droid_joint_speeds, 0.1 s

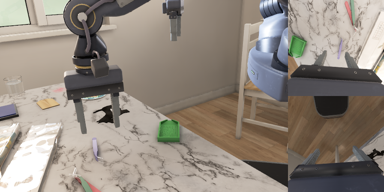R joints -32 41 5 88 -22 65 47, 444 31 185, 0 0 -100, 0 100 0, 110. L joints 30 51 1 55 -20 65 -82, 551 507 62, 0 -1 -100, 86 51 0, 60. Torso joints 462. Camera 329 942 300, 25 -90 -35, -97 -24 -6

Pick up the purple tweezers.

[0.00, 0.00, 0.00, 0.00, 0.00, 0.00, 0.00, 0.00, 0.00, 0.03, 0.00, -0.04, 0.00, 0.01, 0.00, 0.45, 0.000]
